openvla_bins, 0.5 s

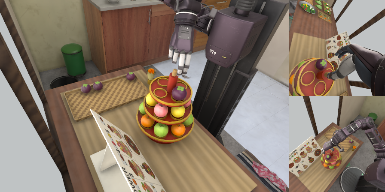R 115 -95 555, -5 67 74, -15 72 -67, 58, tips 12 4 105, 20 74 105, 5 75 106, -8 34 55, -18 32 49. Base. Camera 659, 6 -74 -67

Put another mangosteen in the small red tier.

87 91 199 132 123 121 185 128 128 128 128 128 128 128 128 128 128 128 128 128 129 129 128 128 128
